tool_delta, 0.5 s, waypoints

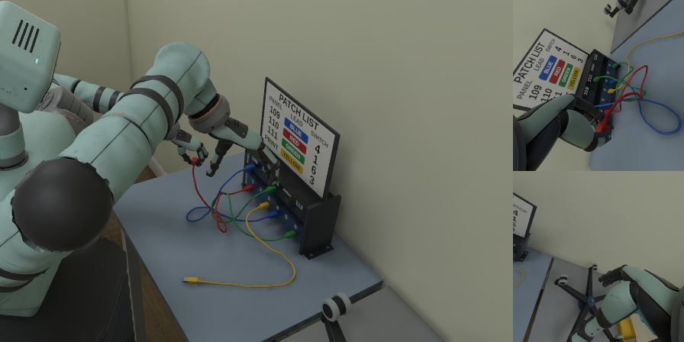R 14 515 663, 0 100 0, 100 0 -4, 81, tips 13 -10 103, 18 89 104, 3 90 105. L -112 872 1168, 12 96 25, -99 10 12, 10, tips 13 -29 104, 19 -52 105, 5 -51 105. Base. Camera 1824, 5 61 79, 100 -8 0

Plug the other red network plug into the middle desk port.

R500501500 L517398509529503564490t500484494i500506498m500508497 B500500500
